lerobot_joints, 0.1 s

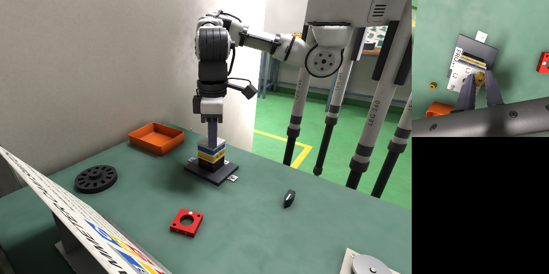R joints 48 104 -88 111 -76 87 95, 691 69 110, -1 0 -100, 53 85 -1, 17. Torso joints 627. Base. Camera 945 509 390, -41 -78 -47, -88 48 -1
{"j1.pos": 48.0, "j2.pos": 104.1, "j3.pos": -88.1, "j4.pos": 111.4, "j5.pos": -76.0, "j6.pos": 87.0, "j7.pos": 95.3, "grip.pos": 15, "t1.pos": 627.1, "forward.pos": 0.0, "left.pos": 0.0, "turn_left.pos": 0.0}

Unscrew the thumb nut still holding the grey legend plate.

{"j1.pos": 48.1, "j2.pos": 101.8, "j3.pos": -86.2, "j4.pos": 111.5, "j5.pos": -77.4, "j6.pos": 89.2, "j7.pos": 65.3, "grip.pos": 0, "t1.pos": 627.5, "forward.pos": 0.0, "left.pos": 0.0, "turn_left.pos": 0.0}
